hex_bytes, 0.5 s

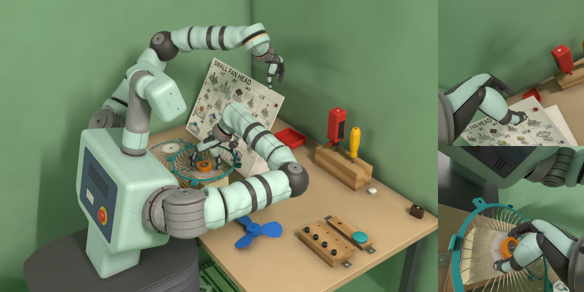R -83 905 1306, 0 100 0, -99 0 13, 56, tips 13 6 105, 20 73 106, 6 77 105. L 145 693 1450, 0 100 0, -61 0 -79, 28, tips 13 -11 104, 12 -68 105, 5 -37 62. Base. Camera 1006, -3 54 84, 100 5 0

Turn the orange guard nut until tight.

62480A80B8008008005128008008008008008008008008007F97F3806800800800A56800800800800800800800800800800800800
